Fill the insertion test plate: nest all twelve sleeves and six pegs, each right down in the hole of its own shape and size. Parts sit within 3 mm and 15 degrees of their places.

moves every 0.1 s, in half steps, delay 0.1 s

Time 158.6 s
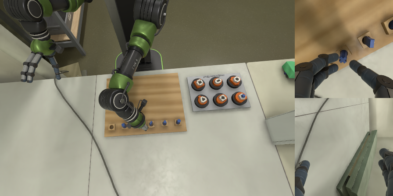C569 R390618326484553416490415448126t500425646i512574647m488574647e412610441 L478662287496600503582506443020t500519645i512482647m488483647e497592375

L501520502
L501512502
L501506502
L501500502498498501500
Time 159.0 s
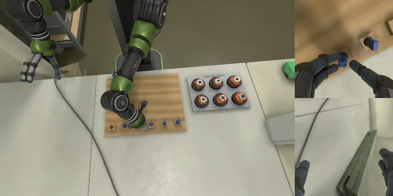C569 R390618326484553416490415448126t500425646i512574647m488574647e412610441 L478666287496600504582506443020t500519645i512482647m488483647e497591374

Lt500496500i500505500m500505500
Lt500495500m500506500
Li500505500m500506500
Lt500495500i500506500m500506500
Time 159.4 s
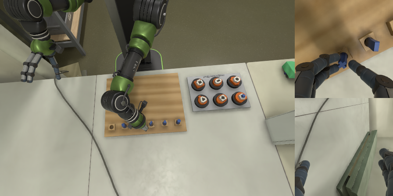C569 R390618326484553416490415448126t500425646i512574647m488574647e412610441 L478666287495600503582506444014t500516645i512485647m488486647e497591374

Lt500495500i500505500m500506500
Lt500501500i500503500m500501499
Lt500497498i500503498m500504498
Lt500493497i500505497m500506497
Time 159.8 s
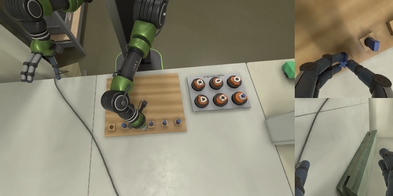C569 R390618326484553416490415448126t500425646i512574647m488574647e412610441 L478666287495600503582506444008t500514646i512488648m488489648e497591374

L501498502t500490496i500506497m500507497
L501484502
L503468501m500507497
L511442504500498500500
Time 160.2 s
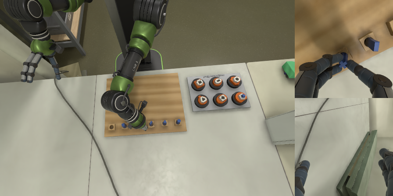C569 R390618326484553416490415448126t500425646i512574647m488574647e412610441 L478666287495600503582506444006t500513645i512489646m488490647e497591374

L524424509500494500500
L558424519500490500500
L591436528500488500500
L619462537502486499500
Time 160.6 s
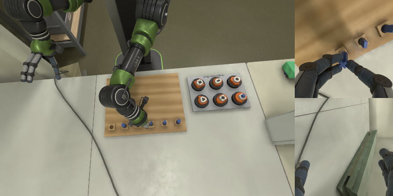C569 R390618326484553416490415448126t500425646i512574647m488574647e412610441 L482655288495600502584505446006t500513645i512489646m488490647e500594377

L631480540502486499500
L636494540502486499500
L636498540500486500500
L636498540500486500500
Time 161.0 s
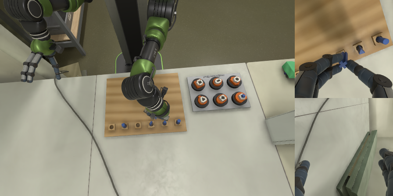C569 R390618326484553416490415448126t500425646i512574647m488574647e412610441 L503650294495600502588506453006t500513645i512489646m488490647e509601385

L634500541500486500500
L634500541502488499500
L634500541502488499500
L634498541499486498500
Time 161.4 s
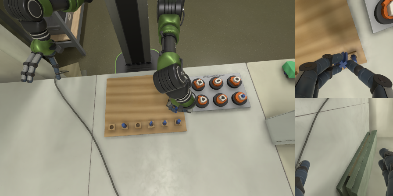C569 R390618326484553416490415448126t500425646i512574647m488574647e412610441 L526650301494600502592506460006t500513645i512489646m488490647e517605393

L634498541499486498500
L634498541499486498500
L634498541500486500500
L634500541500486500500
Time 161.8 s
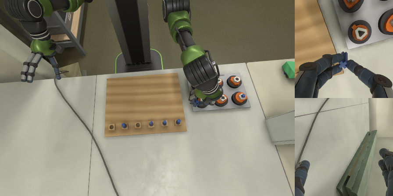C569 R391618326484553416490415448126t500425646i512574647m488574647e412610441 L549650308494600501594506468006t500513645i512489646m488490647e523606397

L633500539501486497500
L626504538501488497500
L614508535499488498500
L583516527
